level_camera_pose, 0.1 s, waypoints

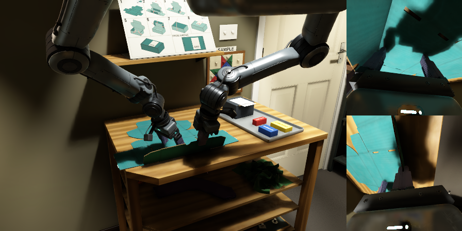R 93 449 864, -15 94 32, 37 35 -86, 2. L -14 486 912, 31 91 28, -68 0 73, 94. Base. Camera 1308, -1 37 93, 100 3 0
R523612466485594532537535414002 L497622478531591528432500573094 B500500500

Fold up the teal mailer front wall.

R523612466486594531538534414000 L496612477531591529431500572094
